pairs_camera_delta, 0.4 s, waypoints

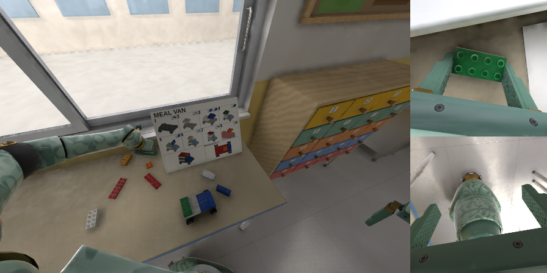R 474 260 324, -4 80 60, 47 55 -69, 110. L -304 83 750, 4 40 91, 100 6 -7, 63. Base. Camera 615, 0 -70 -72

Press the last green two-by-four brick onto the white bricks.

R: position x=+0 y=+0 z=+0 | L: position x=-14 y=+1 z=-15 rotation rx=+0.1 ry=-12.0 rz=-12.4 grip=-9 | base forward=+0 left=+0 turn_left=+0.0
